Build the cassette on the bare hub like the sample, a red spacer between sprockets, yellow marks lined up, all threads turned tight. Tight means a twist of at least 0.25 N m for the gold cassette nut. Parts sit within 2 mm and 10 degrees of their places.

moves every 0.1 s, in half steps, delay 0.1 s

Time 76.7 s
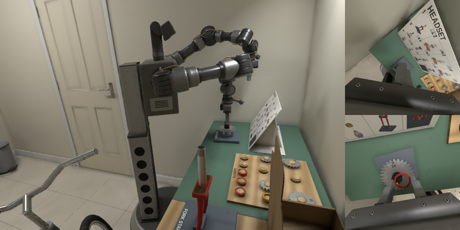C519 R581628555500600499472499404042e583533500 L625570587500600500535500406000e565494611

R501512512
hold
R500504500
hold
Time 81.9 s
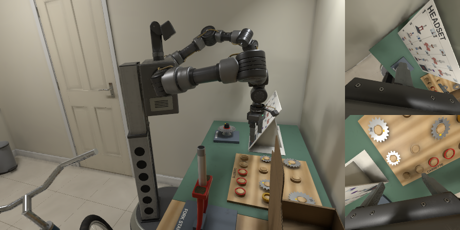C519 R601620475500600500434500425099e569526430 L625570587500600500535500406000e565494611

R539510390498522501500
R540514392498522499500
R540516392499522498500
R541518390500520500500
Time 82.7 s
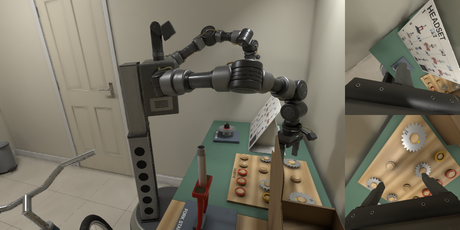C519 R616627433499600500416499445099e562532419 L625570587500600500535500406000e565494611

R509528392499516498500e490538484
R497540395500514500500
R490546416500514500500
R489546445498512499500
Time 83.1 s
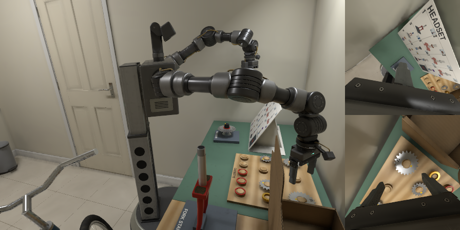C519 R617635409499600500410500456099e560540416 L625570587500600500535500406000e565495611

R493540473498510499500
R497530490500508500500
R499518498500506500500
hold
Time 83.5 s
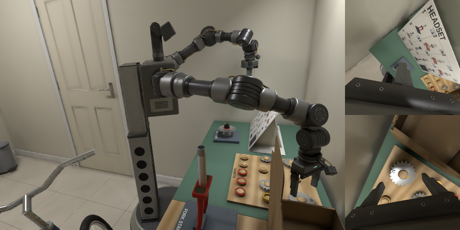C519 R616641405500600500408500462099e561545416 L625570587500600500535500406000e565495611

hold
hold
hold
hold
R500522500
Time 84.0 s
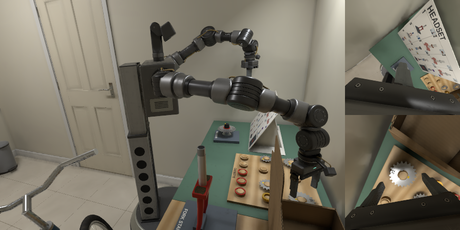C519 R616641405500600499408500462099e561545416 L625570587500600500535500406000e565495611

R498542501
R497546503
R501536502
R500524500
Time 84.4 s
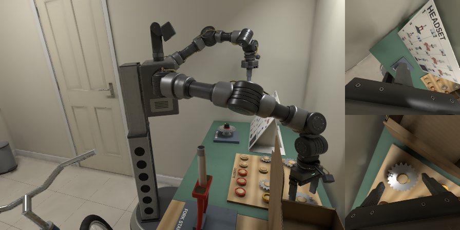C519 R615649406500600500408499462099e561550417 L625570587500600500535500406000e565495611

R498516501
R500508500
hold
hold
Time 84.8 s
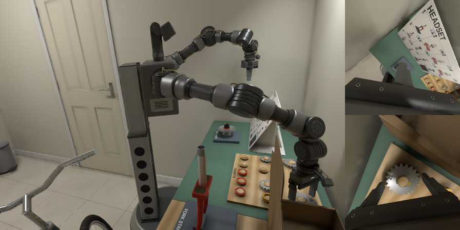C519 R615652406500600500408500462099e562552418 L625570587500600500535500406000e565495611

hold
R498498501502500499476
hold
hold
hold
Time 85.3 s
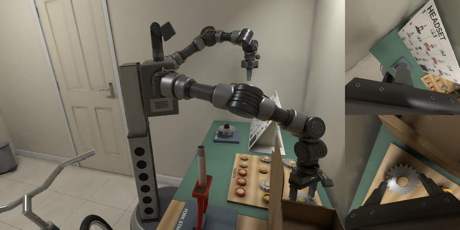C519 R615652406500600500408500462087e562552418 L625570587500600500535500406000e565495611

R500496500
R501476502
R501448504
R504420515500502500500
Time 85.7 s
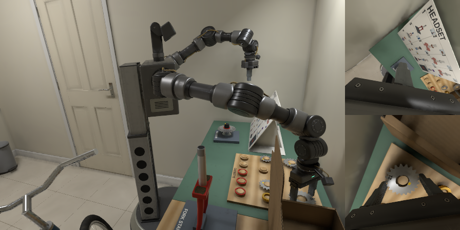C519 R616647406500600500408500462087e561549417 L625570587500600500535500406000e565495611

R507404533
R512406561
R512422584e507446511
R506446602500502500500
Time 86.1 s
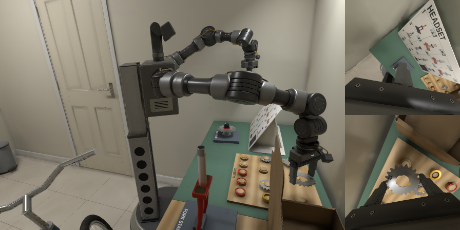C519 R617631414500600500407500463087e560540415 L625570587500600500535500406000e565495611

R499462612500502500500
R487470615
R480468613e510476516
R472466613502502499500e511464520
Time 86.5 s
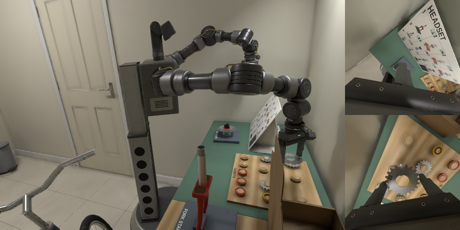C519 R616622439501600500407501464087e562532418 L625570587500600500535500406000e565494611

R463466609e512464522
R458464608501502502500e516462529
R456466607e517460533
R458468606501502502500e520464538
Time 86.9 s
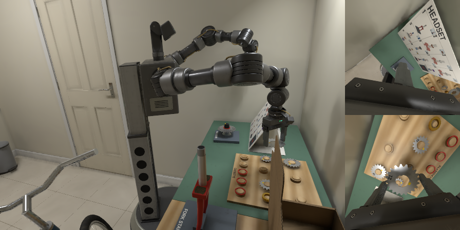C519 R609616459501600499406500465087e564527422 L625570587500600500535500406000e565494611

R458472608e524474543
R461476612502502499500e529478554
R464484613e533470570
R468490614502502501500e536472580
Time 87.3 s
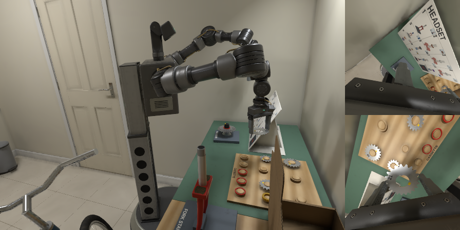C519 R600610484501600500406501466087e570519435 L625570587500600500535500406000e565494611

R471498617501502502500e538482587
R477506616
R481512615500502500500
R483518616
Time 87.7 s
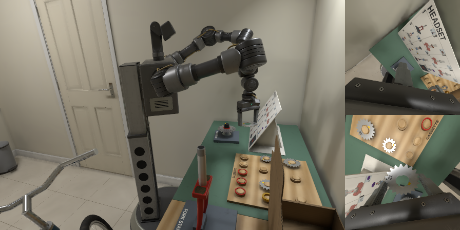C519 R595611504500600500406500467087e576517449 L625570587500600500535500406000e565494611

R481524617
R482530612502502499500e522522606
R480532611
R477534609
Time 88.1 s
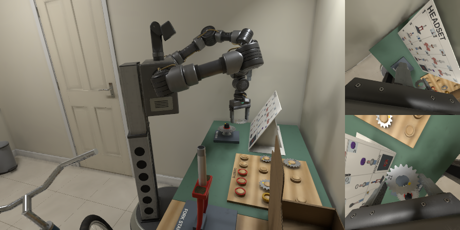C519 R591616528500600500405500469087e582521470 L625570587500600500535500406000e565494611

R473536609
R471538601500502500500
R470538591
R475534569
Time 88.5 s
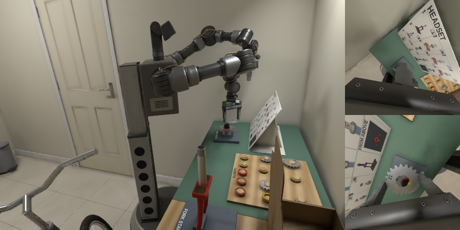C519 R585625551500600500405500470087e583530496 L625570587500600500535500406000e565494611

R481526546
R490518523
R495514512
hold
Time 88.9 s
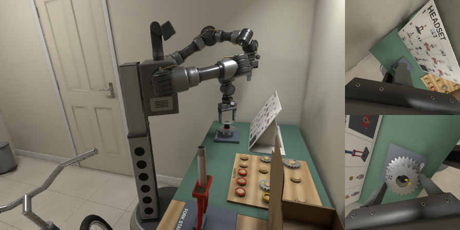C519 R582629558500600500405500470087e582533503 L625570587500600500535500406000e565494611

R498502501
hold
R500500500
hold
hold
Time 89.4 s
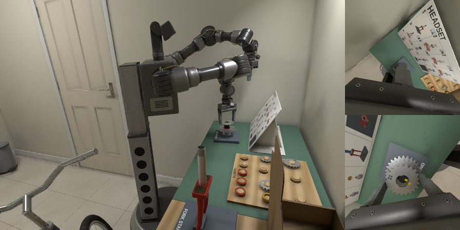C519 R582630558500600500405500470087e582534503 L625570587500600500535500406000e565494611

hold
R498502499
R498506499
R498510499e499502504
R498510499e498500507
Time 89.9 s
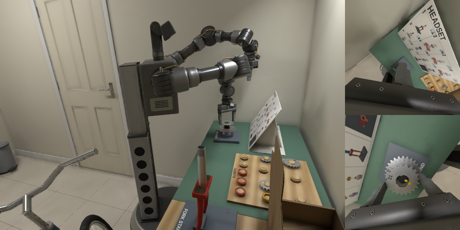C519 R582631558500600500405500470087e582535503 L625570587500600500535500406000e565494611

R498510501
R498510501
R500510500
R499512498
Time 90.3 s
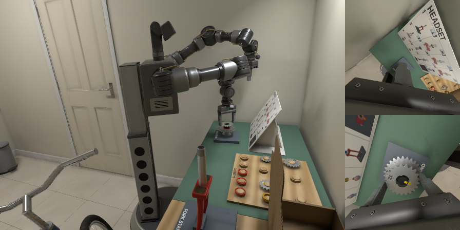C519 R581633558500600500405500470087e582536504 L625570587500600500535500406000e565494611

R500512500
R498512501
R498512501
R500512500
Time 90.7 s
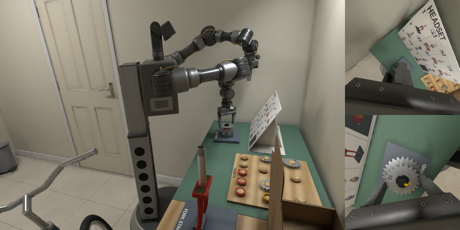C519 R581636558500600500405500470087e582538504 L625570587500600500535500406000e565494611

R500512500
R500510500
R500510500
hold
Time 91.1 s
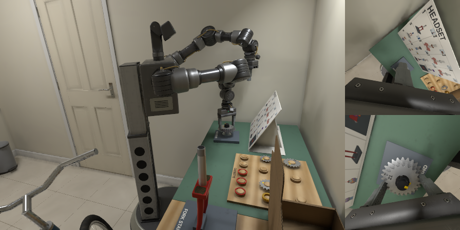C519 R581638558500600500405500470087e582540504 L625570587500600500535500406000e565494611

hold
R500500500
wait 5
R500500500500500500511
hold
hold
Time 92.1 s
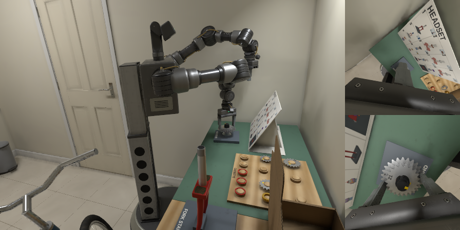C519 R582638558500600500405500470097e582540504 L625570587500600500535500406000e565494611

hold
R499486496
R497456490
R498440469500496500500
R495450433500488500500
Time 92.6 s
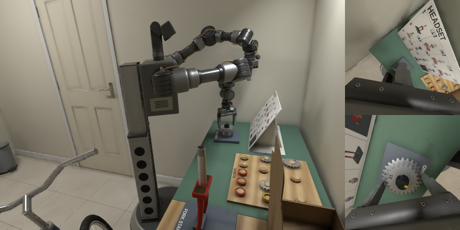C519 R581633557500600500405500469098e583535501 L625570587500600500535500406000e565494611

R493472405500484500500
R492490390500482500500
R491502389500480500500e503486402
R491506389498478501500
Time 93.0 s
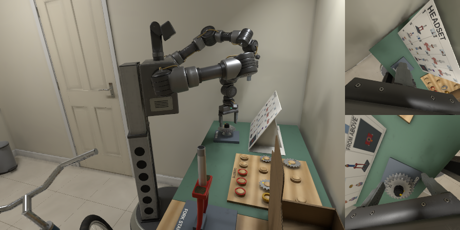C519 R580628538501600501409501459098e584531481 L625570587500600500535500406000e565494611

R492504390498476501500
R492502390500474500500
R491504389500472500500
R491504387498472501500e474494395
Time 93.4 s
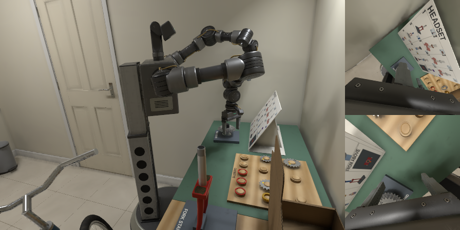C519 R578629515501600501418501443098e582530459 L625570587500600500535500406000e565494611

R491504389498472501500e467494399
R492504390500470500500e459496393
R492504390500470500500e451500395
R492504390498472501500e446500397
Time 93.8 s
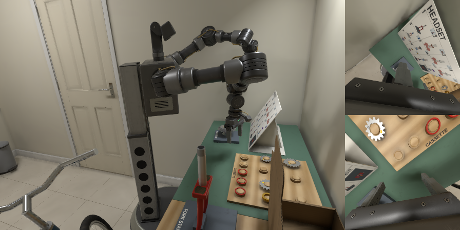C519 R577630492501600501431501427098e574529437 L625570587500600500535500406000e565494611

R492506390498474501500
R492506390500474500500e429520397
R490514393500476500500e424532402
R492528399498478501500
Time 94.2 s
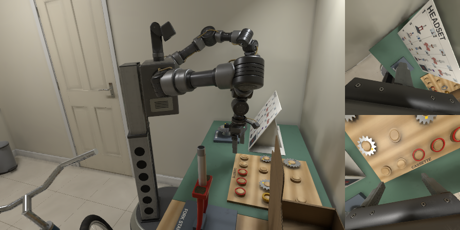C519 R575631470500600501446501416098e560532416 L625570587500600500535500406000e565494611

R493538419498480501500
R496540447500480500500e464540466
R497538474500484500500e480536480
R499528490500488500500e495530495
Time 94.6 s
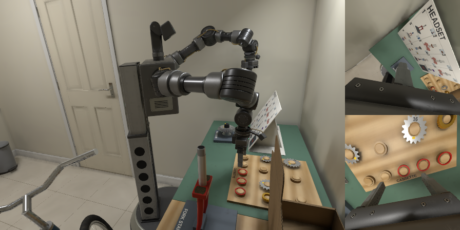C519 R574638456500600500457500410098e552538408 L625570587500600500535500406000e565494611

R501518498e500516500
R500508500499496498500
hold
R500498500500500500500
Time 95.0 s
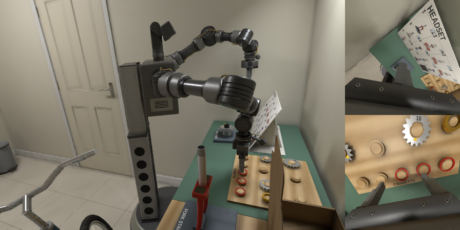C519 R574642454500600500463500407098e551542407 L625570587500600500535500406000e565495611

hold
hold
hold
R501516502500500500460
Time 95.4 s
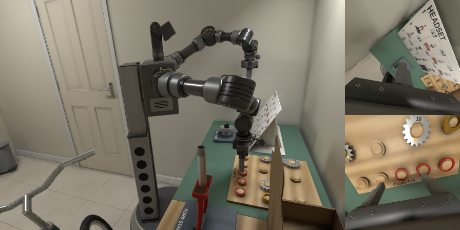C519 R574642454500600500463500407098e551542407 L625570587500600500535500406000e565495611

R501530504
R503534503
R502530501
R502524501
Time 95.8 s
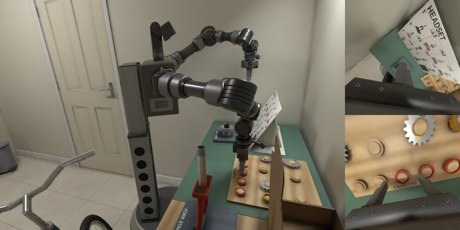C519 R575647455500600500463500407075e552545408 L625570587500600500535500406000e565495611

R498518501
R500512500500498500500
R500508500
R500504500
